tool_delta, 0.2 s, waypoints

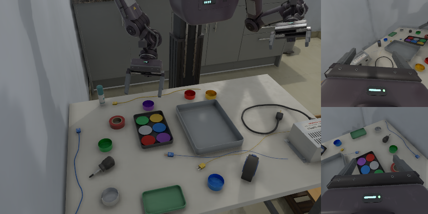R -66 529 752, -13 59 -80, -99 0 16, 110. L 478 420 904, -39 22 -90, -85 29 44, 110. Base. Camera 686, 0 62 78, 100 1 0

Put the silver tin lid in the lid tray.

R502501498500500500500 L500500500
